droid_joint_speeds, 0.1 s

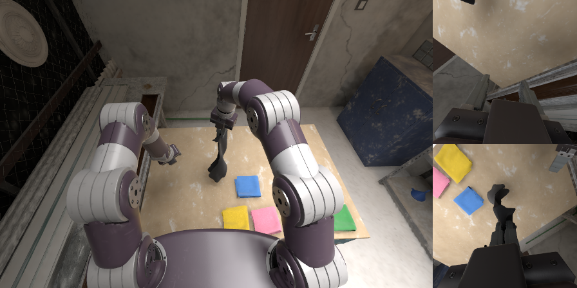R joints -17 37 20 64 5 54 -142, 546 -19 1201, 4 9 -99, 41 91 10, 7. L joints 3 34 39 93 0 -15 -149, 525 213 1055, 49 2 -87, -49 83 -25, 60. Torso joints 934. Base. Head 0 52. Camera 19 1 1803, 62 0 -79, 0 -100 0

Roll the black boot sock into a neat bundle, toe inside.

[0.00, 0.00, 0.00, 0.00, 0.00, 0.00, 0.00, 0.93, -0.40, -0.08, 0.53, 0.11, -0.07, -1.64, -0.38, 0.37, 0.001, 0.000, 0.000, 0.00, 0.00, 0.00]
